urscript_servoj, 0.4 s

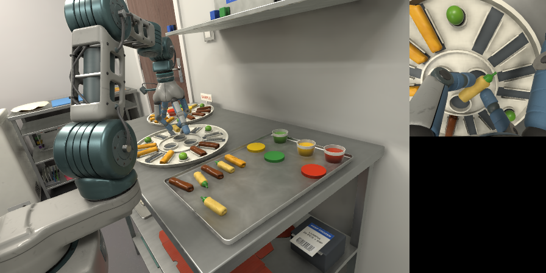R joints 2 -45 19 93 -1 68 51, 513 270 63, 0 0 -100, 99 -11 -1, 17, tips 0 -17 157, 120 0 141, 0 19 157, -117 0 145. Torso joints 469. Base. Camera 187 -472 320, 48 80 -37, 82 -56 -14
servoj([0.0322, -0.7905, 0.3303, 1.6189, -0.0142, 1.1940, 0.8861])
rq_move(228)
set_thumb([0.000, -0.017, 0.157])
set_index([0.120, 0.000, 0.141])
set_middle([0.000, 0.019, 0.157])
set_ring([-0.117, 0.000, 0.145])
set_torso([0.469])
set_base([0.000, 0.000, 0.0000])

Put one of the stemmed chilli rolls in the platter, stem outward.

servoj([-0.1045, -0.7053, 0.5038, 1.4267, -0.0103, 1.2108, 0.9461])
rq_move(234)
set_thumb([0.000, -0.016, 0.157])
set_index([0.121, 0.000, 0.142])
set_middle([0.000, 0.016, 0.156])
set_ring([-0.116, 0.000, 0.145])
set_base([0.000, 0.000, -0.0001])
